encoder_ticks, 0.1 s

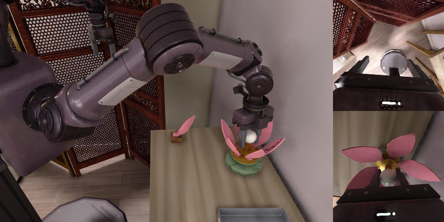R joints -25 135 -4 85 -59 40 46, 450 -545 99, -3 -6 -100, 86 -51 0, 41. L joints 150 22 -131 95 -75 52 150, 479 147 237, 0 0 -100, 0 -100 0, 110. Torso joints 544. Base. Camera -110 -655 577, 65 51 -57, 60 -80 -3
1761,3589,2001,3017,1379,2506,2577,41,3750,2293,560,3131,1199,2641,3759,110,544,0,0,2048

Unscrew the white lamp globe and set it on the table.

1785,3582,1985,3042,1402,2484,2287,37,3749,2294,560,3132,1200,2640,3760,110,545,0,0,2048
